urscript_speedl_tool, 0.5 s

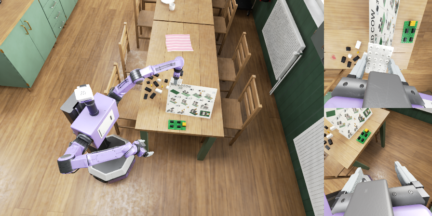R -48 1339 552, 51 76 40, 61 0 -79, 94. L 174 1341 1156, 0 100 0, -26 0 -97, 63. Base. Camera 2431, 3 84 55, 100 -4 0

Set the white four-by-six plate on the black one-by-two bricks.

speedl(in_tool([0.000, 0.000, 0.000, 0.00, 0.00, 0.00]), a=5) # right
rq_move(0) # right
speedl(in_tool([0.049, 0.155, 0.162, 0.01, 0.00, -0.14]), a=5) # left
rq_move(112) # left
set_base([0.000, 0.000, 0.000])
